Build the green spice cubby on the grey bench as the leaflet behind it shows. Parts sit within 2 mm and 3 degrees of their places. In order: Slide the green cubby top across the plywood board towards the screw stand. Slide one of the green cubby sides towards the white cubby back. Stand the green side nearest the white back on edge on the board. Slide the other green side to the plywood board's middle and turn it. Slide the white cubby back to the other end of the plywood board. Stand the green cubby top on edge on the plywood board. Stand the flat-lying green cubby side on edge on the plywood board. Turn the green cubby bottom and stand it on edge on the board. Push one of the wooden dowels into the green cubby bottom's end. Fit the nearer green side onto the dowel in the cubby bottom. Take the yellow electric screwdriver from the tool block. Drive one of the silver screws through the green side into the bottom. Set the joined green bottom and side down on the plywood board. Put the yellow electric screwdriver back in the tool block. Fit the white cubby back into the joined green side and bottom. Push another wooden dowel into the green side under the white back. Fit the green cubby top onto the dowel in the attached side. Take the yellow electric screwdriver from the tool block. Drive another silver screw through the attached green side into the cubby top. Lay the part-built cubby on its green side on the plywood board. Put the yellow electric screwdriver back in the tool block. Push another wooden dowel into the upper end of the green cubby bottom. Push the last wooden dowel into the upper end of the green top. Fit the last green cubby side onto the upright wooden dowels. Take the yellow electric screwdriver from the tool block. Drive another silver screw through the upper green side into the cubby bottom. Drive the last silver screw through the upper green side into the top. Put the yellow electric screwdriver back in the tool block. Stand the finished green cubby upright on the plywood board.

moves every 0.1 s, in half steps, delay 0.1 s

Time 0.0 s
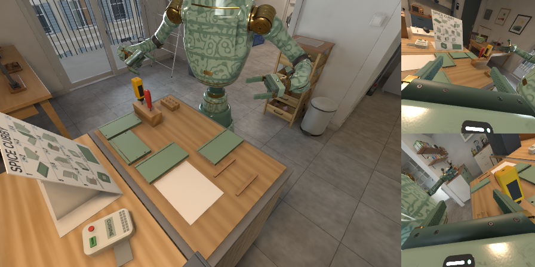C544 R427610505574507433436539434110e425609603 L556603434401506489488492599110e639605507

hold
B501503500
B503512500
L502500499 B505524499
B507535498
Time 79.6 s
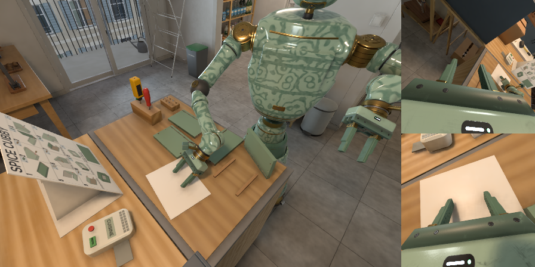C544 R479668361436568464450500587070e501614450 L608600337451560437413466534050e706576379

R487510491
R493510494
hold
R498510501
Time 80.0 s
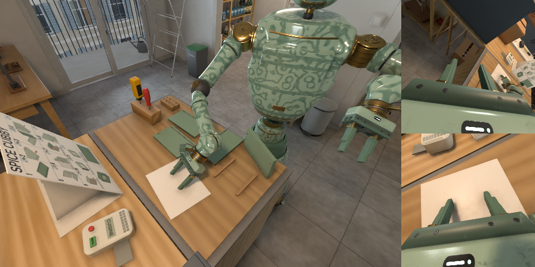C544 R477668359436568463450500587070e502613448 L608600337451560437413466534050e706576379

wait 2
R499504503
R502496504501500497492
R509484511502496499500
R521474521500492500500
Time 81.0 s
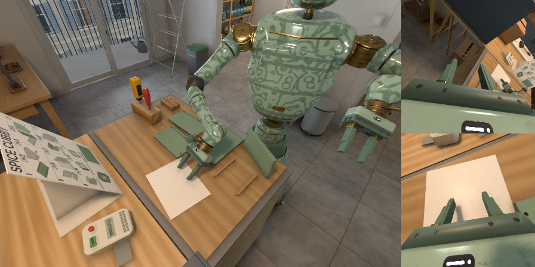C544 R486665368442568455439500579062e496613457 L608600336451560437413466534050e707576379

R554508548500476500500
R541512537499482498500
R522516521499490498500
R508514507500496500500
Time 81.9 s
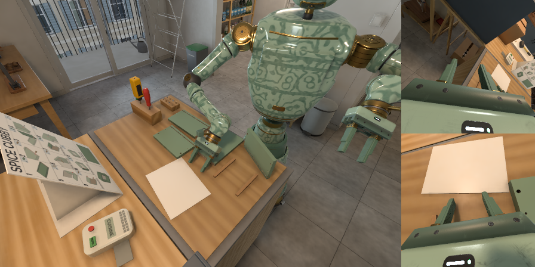C544 R497668377450568446426500568062e491614468 L608600337451560437413466534050e706576379

R499506498500498500500
R498506496
R495506494
R490504492
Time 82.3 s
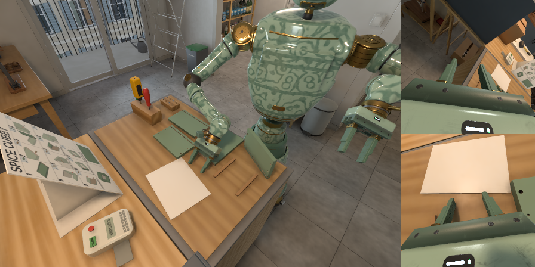C544 R497669376451568446426500567062e492614468 L608600337451560437413466534050e706576379

R488504488
R488504488
R485504487
R485504487
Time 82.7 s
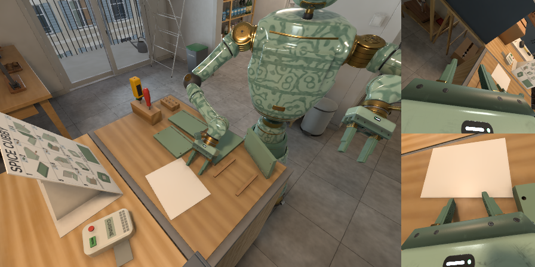C544 R495669374451568446426500567062e492614466 L608600337451560437413466534050e706576379

R485504487
R485504487
R484504485
R487504486
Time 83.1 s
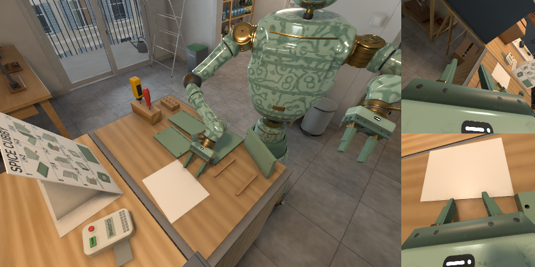C544 R491669371451568446426500567063e492613465 L608600337451560437413466534050e706576379

R488504488
R490504492
R494504496
R497504499
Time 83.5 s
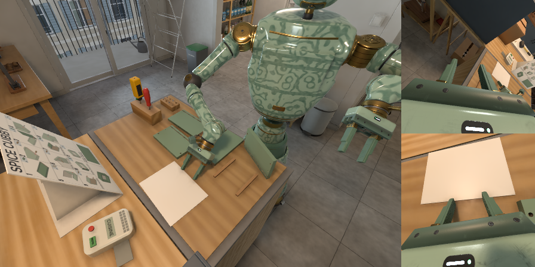C544 R489669368451568446426500567062e492612463 L608600337451560437413466534050e706576379

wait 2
R499498503
R501490502
R496480495500506500500
R489474485500514500500
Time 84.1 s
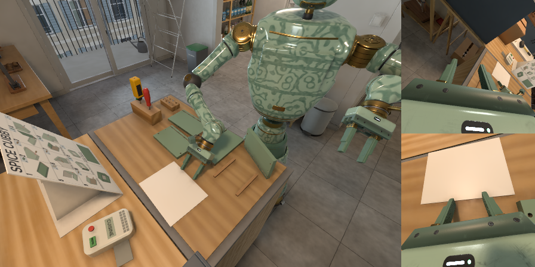C544 R489668368451568446426500567062e492612463 L608600336451560437413466534050e706576379

R477480469500524500500
R466488454502532499500
R460494446501538497500
R459496444499538498500
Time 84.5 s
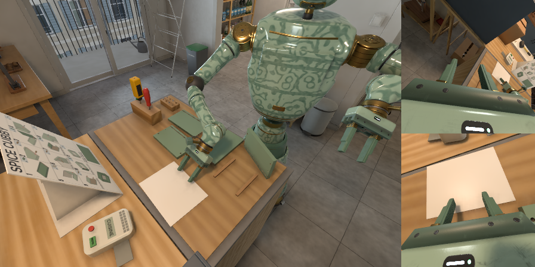C544 R485665362443569455438500578062e497612455 L608600337452560437413466534050e706576379

R463500451500534500500
R471506460500526500500
R481514471500516500500
R488518483
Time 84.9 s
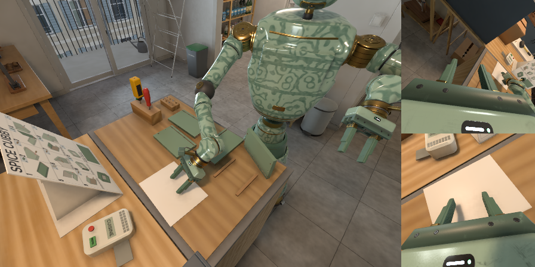C544 R477665352435570470458500591062e509610438 L608600336452560437413466534050e706576378

R495514494
R496510502
R494506507
R490504511500502500500
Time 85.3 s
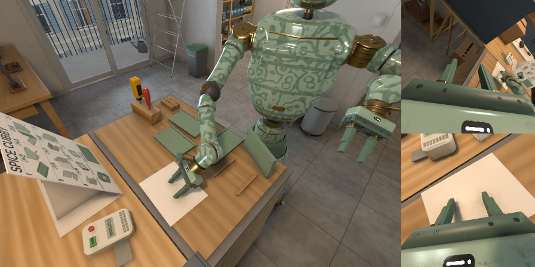C544 R475669350434570472461500592062e513609434 L608600337451560437413466534050e706576379

R480504520
R471504528
R466504533
R468504532
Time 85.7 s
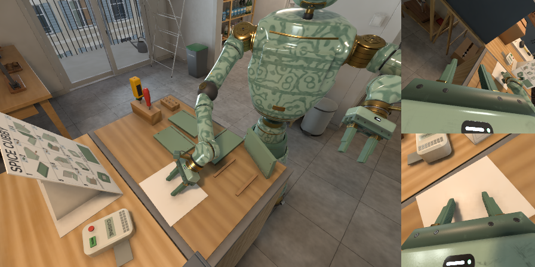C544 R471669353433569472462500592062e510609437 L608600336451560437413466534050e706576379

R478506523
R487506515
R494506507
hold
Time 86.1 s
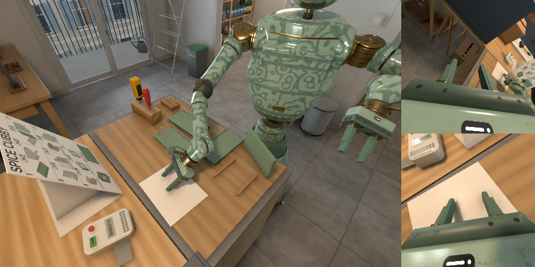C544 R467668358433569472461500592062e505610442 L608600337451560437413466534050e706576379

hold
R499506503
R499504503
R499498503
R499488503
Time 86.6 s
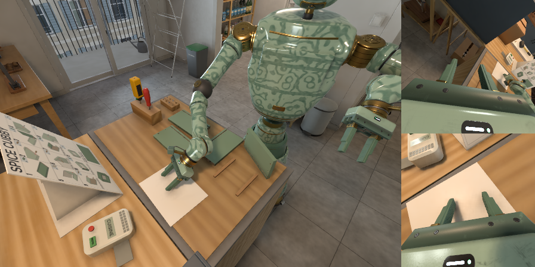C544 R466668358433569472462500592062e505610442 L608600337451560437413466534050e706576379

R499476503
R501468502
R501476502
R500486500
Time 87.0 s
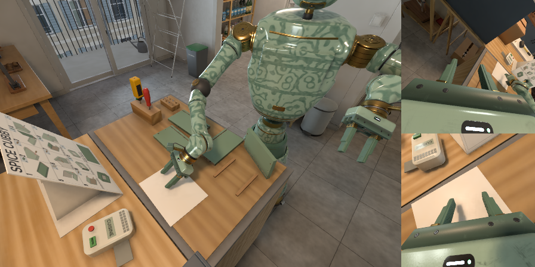C544 R466664358434570472461500592062e503609443 L608600337451560437413466534050e706576379

hold
hold
hold
R506498499497504493534
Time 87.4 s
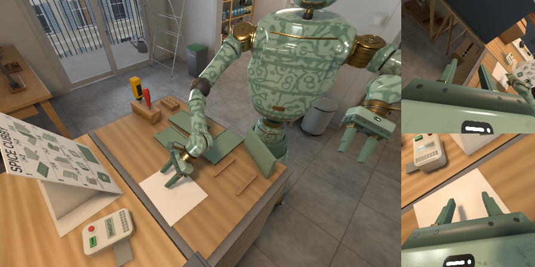C544 R466663358434570472462500592062e502609443 L608600336451560437413466534050e706576379

R516496497495510485500
R528494494490518472500e503490488
R538490492486528460500
R541486495484532455500
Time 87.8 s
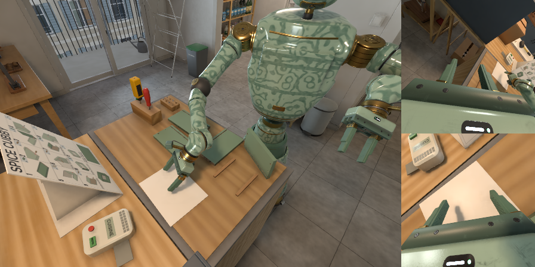C544 R470662357442577474472510595096e503608442 L608600336451560437413466534050e706576379

R543484498485534452500
R538480502486534449500
R536474506486534449500
R529472511487536451500
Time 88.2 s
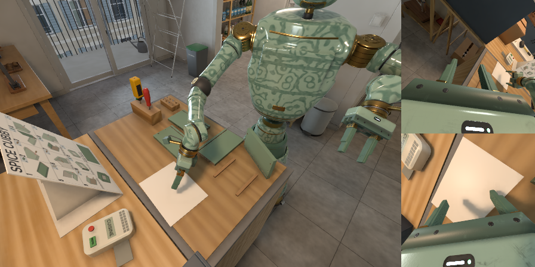C544 R479658356467591476503526597096e503607441 L608600336451560437413466534050e706576379

R525470513487536451500
R522466514487536451500
R516466515487536451500
R511464515489538452500
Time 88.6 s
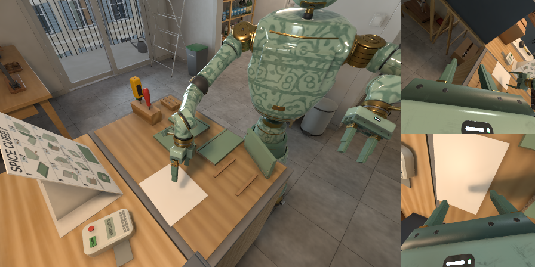C544 R484651359493596472538528588096e500607444 L608600336451560437413466534050e706576379

R508462514489538452500
R504460509489540452500
R497464503490540454500
R493468494490538458500
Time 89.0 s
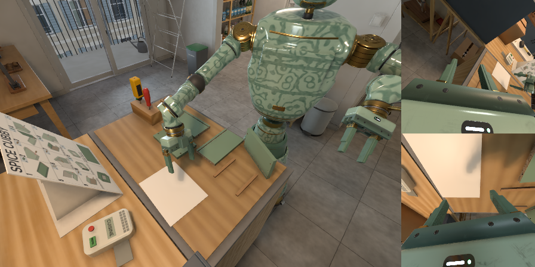C544 R485643361517591463569516570096e497607449 L608600337451560437413466534050e706576379

R492474488493536464500
R494482487495526474500
R496490491496516486500
R498496495498508495500
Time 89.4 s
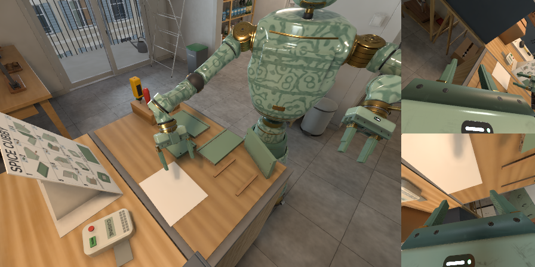C544 R484639359528584453585501552096e495606450 L608600336451560437413466534050e706576379

R499498498499502498500
hold
hold
B500500501
B497495511
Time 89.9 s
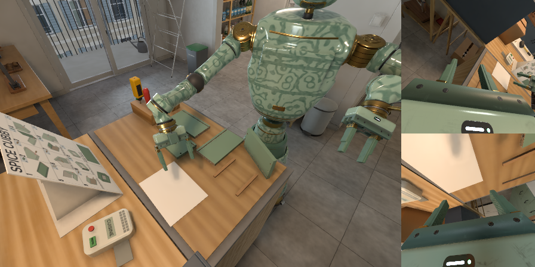C544 R484638358528583452586500550096e496606450 L608600336451560437413466534050e706576379

B493485527
B490475545
B488469557
B487467561
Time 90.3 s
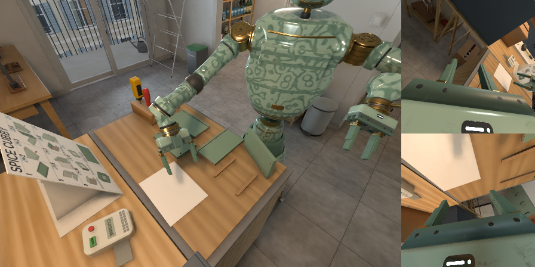C544 R489638353531583454583500557096e494606446 L615601341456560433410466528050e709576390

B488470556
B490476545
B494486527
hold
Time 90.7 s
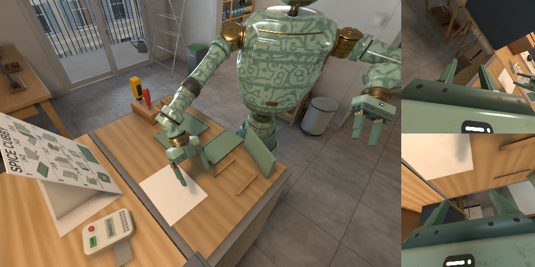C544 R501638344538583460572500569096e491606436 L627600352467560427407466513050e713576415

hold
hold
hold
hold
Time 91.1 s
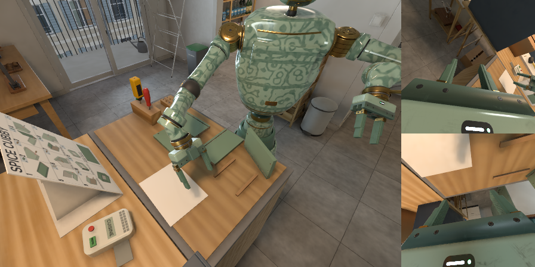C544 R502638343539583460571500570096e491606435 L629601353469560427407466512050e713576418

R500504500 L500504500
R500518500e494514501 L502518499e498528496
R500536500e487532501 L500536500e499552494
R500550500e485544500 L498550501502500499500e499564492
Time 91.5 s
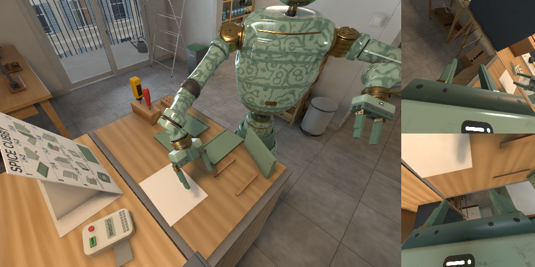C544 R502640343539583460571500570096e491607435 L628602353469560426407466512050e713578418

R500552500e485544500 L499550498e499560494
R501544502e485542500 L500544500e501556493
R499534503500500500500e485540500 L501536502e501550493
R500532500e482538499 L501534502e501548493
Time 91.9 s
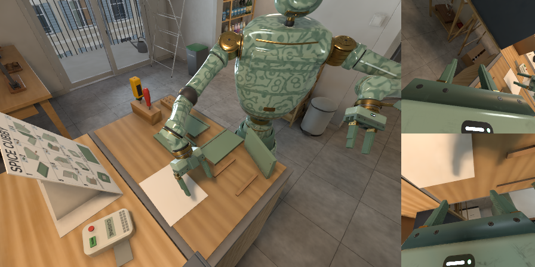C544 R502651343539583461571500570096e488617435 L628613352469561427407466511050e713591416

R500526500e478534499 L501526502498500501500e502546490
R501510502e481520502 L499510503e501532493
R499498503e490504502
hold
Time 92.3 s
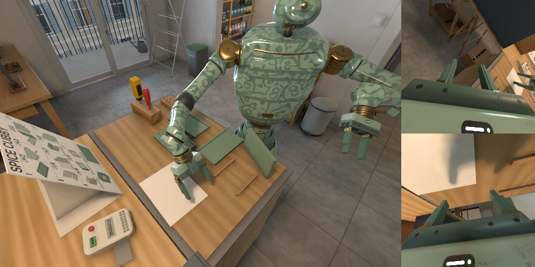C544 R502656343539583461571500570096e483624435 L628618353469560427407466512050e713600415

hold
hold
R500500485498504501500
R499498470498506501500
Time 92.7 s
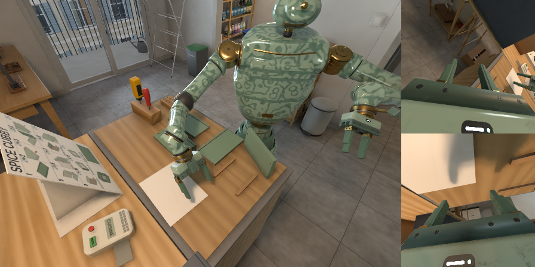C544 R502656343539583461571500570096e483623435 L628618353469560427407466512050e713600415

R497498449498506501500
R494500437500502500500
R492500449500496500500
R493500470500494500500
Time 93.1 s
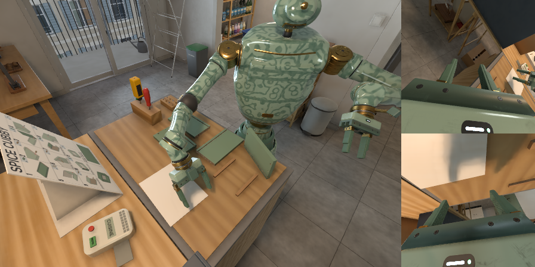C544 R501656333538583459573500568096e489619427 L628618353469560427407466512050e713600415

R497500488
hold
hold
hold
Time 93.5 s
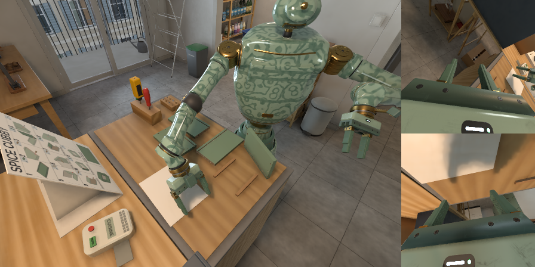C544 R500656329539583460572500570096e493615421 L628618353469560427407466512050e713600415

hold
R500498500e491488500
Re481476502
Re477472504
R497498503e479474503
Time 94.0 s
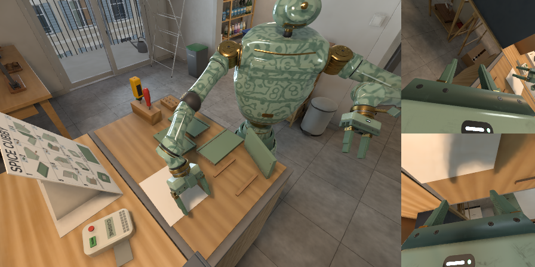C544 R501656329539583460572500570096e491613422 L628618353469560427407466512050e713600415

Re481474502
Re482472499
Re485474500
Re488470497 L501498502
